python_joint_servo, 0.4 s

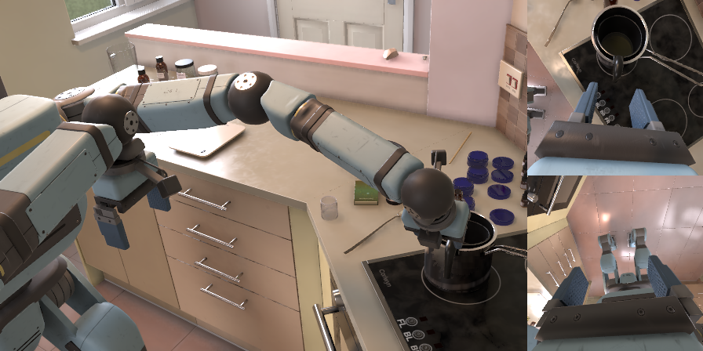R joints 104 15 -80 107 -73 98 -85, 432 22 342, 0 0 -100, 0 -100 0, 94. L joints 99 13 -116 41 82 -95 113, 832 314 211, 2 57 -82, 100 -3 0, 52. Torso joints 338. Camera 994 -487 833, -46 72 -52, 87 47 -11
right.servo_j([1.819, 0.259, -1.404, 1.875, -1.269, 1.713, -1.483])
right.gripper.move(0.094)
left.servo_j([1.725, 0.227, -2.018, 0.715, 1.425, -1.665, 1.974])
left.gripper.move(0.052)
torso.move(0.338)

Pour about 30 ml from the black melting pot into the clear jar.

right.servo_j([1.820, 0.259, -1.403, 1.877, -1.269, 1.713, -1.481])
left.servo_j([1.640, 0.249, -2.011, 0.642, 1.387, -1.600, 1.958])
left.gripper.move(0.049)
